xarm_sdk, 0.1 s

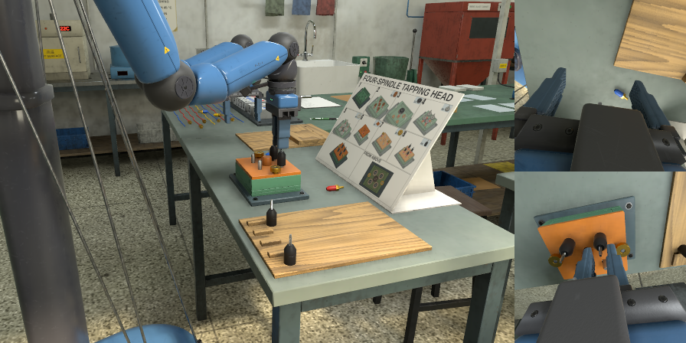R 450 72 130, 0 0 -100, 17 -98 0, 20. L 393 434 114, 0 -1 -100, 98 20 0, 94. Base. Camera 251 -948 415, 13 94 -33, 99 -14 0
right.set_servo_cartesian([449.8, 72.3, 129.6, -179.9, 0.0, 10.0])
right.set_gripper_position(184)
left.set_servo_cartesian([392.6, 434.4, 114.4, -180.0, 0.3, 101.5])
left.set_gripper_position(846)
base.move(0.0, 0.0, 0.0)

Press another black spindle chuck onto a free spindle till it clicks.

right.set_servo_cartesian([423.8, 69.0, 135.3, -180.0, 0.1, 10.0])
left.set_servo_cartesian([392.5, 434.3, 114.4, -180.0, 0.2, 101.3])
base.move(0.0, -0.1, 0.0)
